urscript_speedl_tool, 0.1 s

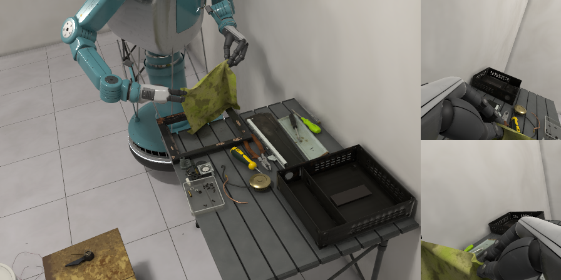R -164 717 1149, 67 50 55, 69 -15 -70, 0, tips 17 41 125, 22 52 126, 4 46 124. L -5 680 1271, -39 55 -74, -88 0 47, 0, tips 14 -42 124, 22 -51 126, 5 -51 126. Camera 906, -6 62 78, 100 10 0

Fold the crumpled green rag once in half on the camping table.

speedl(in_tool([-0.094, 0.082, 0.017, 0.00, 0.00, 0.00]), a=5) # right
rq_move(254) # right
set_thumb([0.000, 0.000, 0.000]) # right
set_index([0.000, 0.000, 0.000]) # right
set_middle([0.000, 0.000, 0.000]) # right
speedl(in_tool([-0.038, -0.070, 0.095, -0.01, 0.07, 0.00]), a=5) # left
rq_move(255) # left
set_thumb([0.000, 0.000, 0.000]) # left
set_index([0.000, 0.000, 0.000]) # left
set_middle([0.000, 0.000, 0.000]) # left
